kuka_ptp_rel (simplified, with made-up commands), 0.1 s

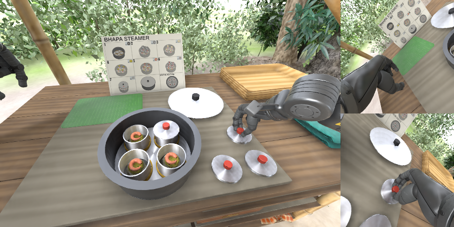R joints 106 59 -81 116 -108 74 -134, 529 -215 43, 0 0 -100, 97 22 0, 13, tips 14 32 124, 25 61 126, 6 59 125, -10 40 60, -21 40 55. L joints 153 74 -96 103 96 -97 30, 438 387 244, 0 0 -100, -100 0 0, 23, tips 15 -21 125, 15 -74 125, 6 -43 74, -10 -40 66, -21 -39 59. Torso joints 155. Base. Camera 190 7 383, 78 6 -63, 6 -100 -1

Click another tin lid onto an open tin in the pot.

R: PTP_REL {A1 0.67, A2 -0.21, A3 0.41, A4 -0.30, A5 0.77, A6 0.71, A7 -0.27}
R: GRIP(0.6)
R: SET_ring({ring_x 0.0, ring_y 0.5, ring_z -0.9})
L: GRIP(23.0)
